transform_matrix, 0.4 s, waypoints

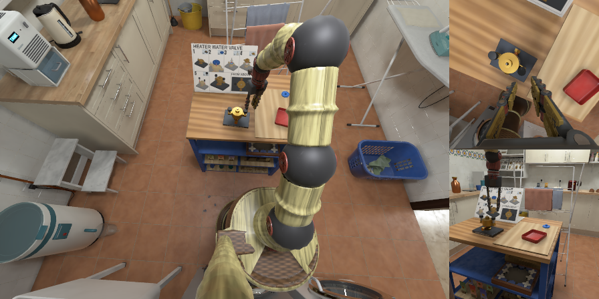R 660 42 183, 0 5 -100, 39 -92 -5, 34. Camera 40 193 956, 41 0 -91, 0 -100 0
matrix: 0.922 0.387 -0.002 0.660 0.387 -0.921 0.054 0.042 0.019 -0.051 -0.999 0.183; gripper: 0.034

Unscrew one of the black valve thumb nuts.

matrix: 0.938 0.347 0.003 0.681 0.347 -0.938 0.002 0.067 0.003 -0.001 -1.000 0.159
